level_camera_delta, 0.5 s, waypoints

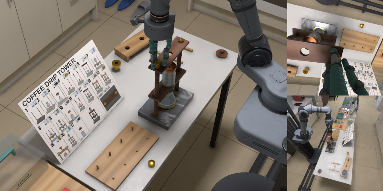R 52 1033 1090, 0 100 -1, 35 0 -94, 35. Base. Camera 1369, 0 74 67, 100 0 0

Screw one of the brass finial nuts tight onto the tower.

R501500500501381500500 B500500500
